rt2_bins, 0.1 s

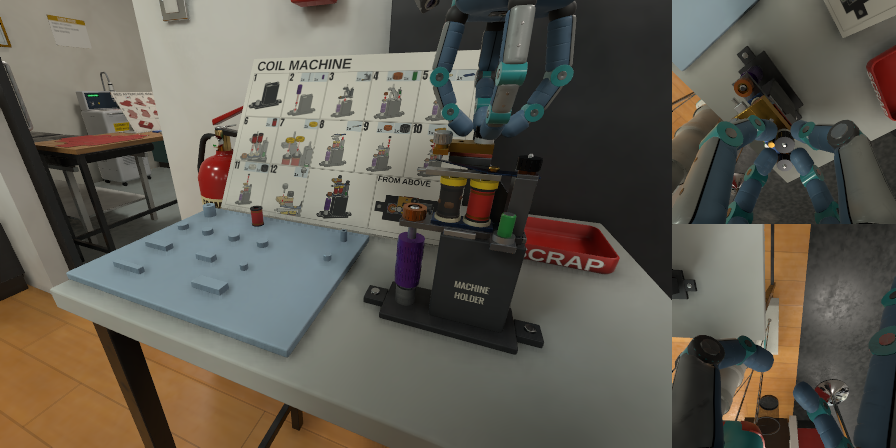R 403 -251 252, 0 0 -100, -69 -73 0, 27, tips 0 -20 111, 94 0 110, 0 20 111, -94 0 110. L 456 18 188, -1 0 -100, 99 14 -1, 20, tips 0 17 123, 17 0 123, 0 -17 123, -17 0 123. Base. Head 22 24. Camera 162 35 213, 85 34 -41, 37 -93 0

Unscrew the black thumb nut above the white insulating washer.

0 128 128 128 128 128 128 201 128 128 128 128 128 128 128 128 128 128 128 128 128 128 128 128 128 87 211 128 128 128 128 128 128 128 128 128 127 128 128 128 128 128 128 128
